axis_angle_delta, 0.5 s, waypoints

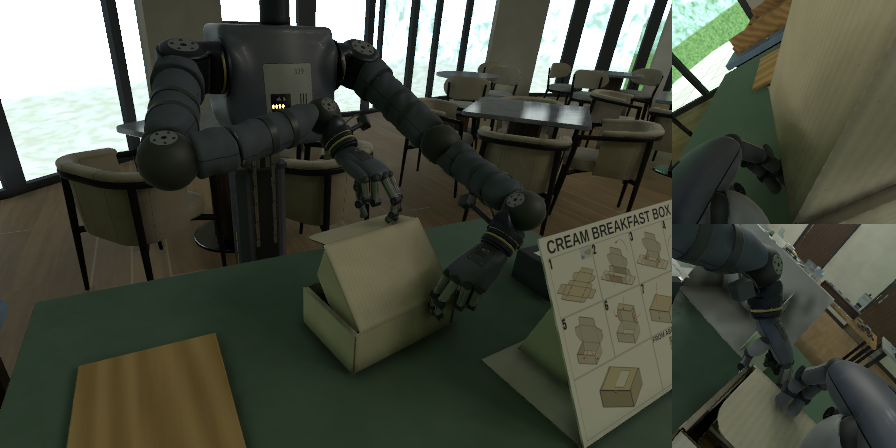R 464 19 975, 21 5 -98, 95 24 22, 55, tips 15 12 124, 24 82 125, 7 80 125, -10 40 66, -21 39 60. L 634 65 843, -10 -15 -98, -14 98 -14, 48, tips 14 -15 124, 23 -78 125, 7 -79 125, -10 -40 66, -22 -39 60. Base. Camera 1042 -454 1311, -75 49 -44, 53 85 3

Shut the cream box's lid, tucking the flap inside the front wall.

right position: 2.7 0.3 -1.6; rotation: 0.06 -0.99 -0.12 7.7; gripper: 5.7; thumb: 0.0 0.0 0.0; index: 0.0 0.0 0.0; middle: 0.0 0.5 0.1; ring: 0.0 0.0 0.0; little: 0.0 0.0 0.0
left position: -0.2 -0.1 -0.2; rotation: -0.99 -0.10 -0.13 0.7; gripper: 4.9; thumb: 0.1 -0.1 0.0; index: 0.2 -0.1 0.1; middle: 0.0 0.0 0.0; ring: 0.0 0.0 0.0; little: 0.1 0.0 -0.1
base: 0.0 0.0 0.0
